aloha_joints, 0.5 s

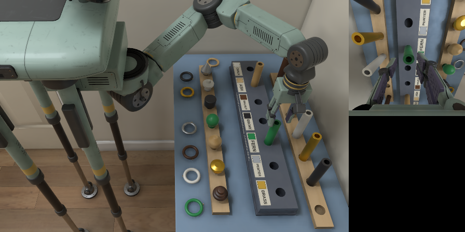R joints -45 112 77 102 65 97 29, 684 -88 175, 0 0 -100, -100 0 0, 45. Torso joints 618. Base. Camera 356 -656 901, 1 62 -78, 100 -1 0
[-0.784, 1.960, 1.342, 1.777, 1.141, 1.694, 0.501, 0.37, 0.618, 0.000, 0.000, 0.000]

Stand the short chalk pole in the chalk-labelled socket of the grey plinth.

[-0.694, 1.935, 1.416, 1.480, 1.216, 1.745, 0.721, 0.37, 0.618, 0.000, 0.000, 0.000]
